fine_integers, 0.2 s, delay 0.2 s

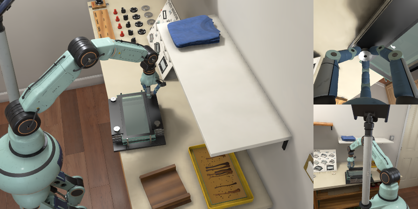R 564 208 99, 1 0 -100, -99 -11 -1, 22, tips 0 -20 146, 16 9 146, -17 10 146. Base. Camera 318 -1151 1491, 14 67 -73, 97 -23 -3
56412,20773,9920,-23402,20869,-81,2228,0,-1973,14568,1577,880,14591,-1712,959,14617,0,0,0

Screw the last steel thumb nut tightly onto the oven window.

56402,20782,9380,-23052,21288,51,734,0,-633,13950,-65,-109,13667,8,-106,13621,3,7,-1
